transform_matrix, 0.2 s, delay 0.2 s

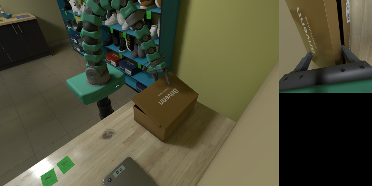R 462 215 195, 52 2 -85, -85 -4 -53, 89. Camera 891 -386 750, -55 51 -66, 69 72 -3
matrix: 0.039 -0.850 0.525 0.462 -0.999 -0.035 0.016 0.215 0.005 -0.525 -0.851 0.195; gripper: 0.089

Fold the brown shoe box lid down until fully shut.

matrix: 0.038 -0.851 0.523 0.458 -0.999 -0.035 0.016 0.214 0.004 -0.523 -0.852 0.191
